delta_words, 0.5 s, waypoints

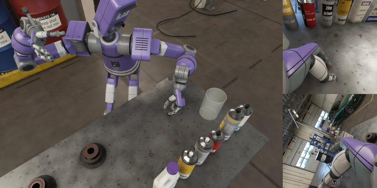R -335 442 629, 96 -8 -27, -25 18 -95, 96, tips 15 -12 123, 21 106 124, 4 106 125, -13 107 122. L 143 871 615, -59 79 -14, -54 -27 80, 13, tips 15 -26 125, 15 -66 125, 6 -44 74, -10 -40 66. Camera 1843, 0 77 64, 100 0 0

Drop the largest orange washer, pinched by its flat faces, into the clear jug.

R right 1 near 1 tipaway 0 L right 36 down 6 away 40 tipaway 1 ccw 3 tipleft 1 open 3t501500500i498492501m500500500r500500501
